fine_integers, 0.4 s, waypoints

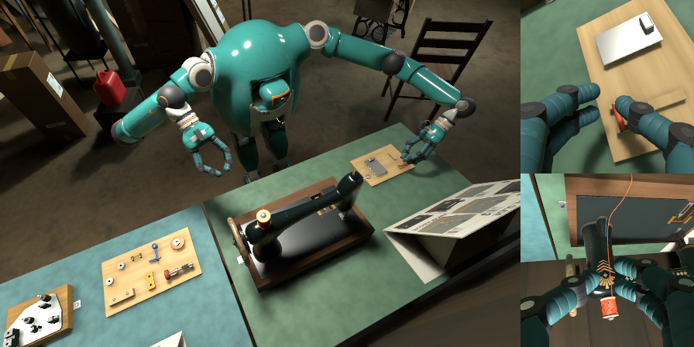R 428 -312 267, 66 24 -71, -21 97 13, 12, tips 0 -15 145, 12 14 146, -12 14 146. L 546 362 66, 1 -68 -73, -88 34 -32, 13, tips 0 16 146, 12 -14 147, -12 -14 147. Base. Camera 908 -378 867, -56 21 -80, 43 90 -6
42829,-31161,26712,-1889,23682,2562,1192,0,-1501,14528,1152,1401,14649,-1151,1401,14649,54599,36190,6640,13572,-22427,8887,1269,0,1551,14556,1152,-1447,14673,-1152,-1409,14665,0,0,0

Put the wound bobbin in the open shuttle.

42828,-31176,26697,-1887,23685,2564,1174,0,-1497,14534,1152,1359,14698,-1152,1360,14698,54863,37063,5422,13580,-22488,8832,1280,0,1556,14552,1151,-1457,14668,-1152,-1420,14661,0,-15,0
